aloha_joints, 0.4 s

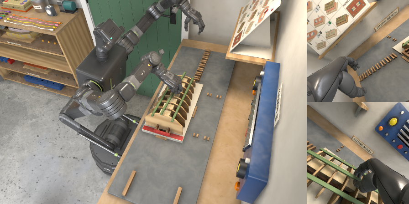R joints 136 24 -95 112 84 -84 88, 473 -16 154, 3 1 -100, 100 2 3, 6, tips 15 37 124, 23 58 125, 6 57 124, -10 43 56, -22 42 51. L joints 141 74 -86 102 91 -98 27, 451 400 242, -2 3 -100, -100 0 2, 62, tips 15 -8 124, 24 -85 126, 7 -85 126, -10 -40 66, -21 -39 59. Torso joints 161. Base. Camera 755 -819 1071, -30 58 -76, 92 37 -8
[2.458, 1.292, -1.499, 1.786, 1.589, -1.705, 0.474, 0.64, 0.015, -0.008, 0.124, 0.024, -0.085, 0.126, 0.007, -0.085, 0.126, -0.010, -0.040, 0.066, -0.021, -0.039, 0.059, 2.365, 0.418, -1.659, 1.949, 1.460, -1.462, 1.533, 0.06, 0.015, 0.037, 0.124, 0.023, 0.058, 0.125, 0.006, 0.057, 0.124, -0.010, 0.043, 0.056, -0.022, 0.042, 0.051, 0.161, 0.000, 0.000, 0.000]

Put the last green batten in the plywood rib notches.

[2.457, 1.292, -1.499, 1.786, 1.589, -1.705, 0.473, 0.65, 0.015, -0.008, 0.124, 0.024, -0.085, 0.126, 0.007, -0.085, 0.126, -0.010, -0.040, 0.065, -0.021, -0.039, 0.059, 2.364, 0.424, -1.659, 1.952, 1.459, -1.462, 1.531, 0.00, 0.016, 0.048, 0.120, 0.022, 0.053, 0.123, 0.006, 0.051, 0.122, -0.010, 0.043, 0.056, -0.021, 0.041, 0.051, 0.161, 0.000, 0.000, 0.000]
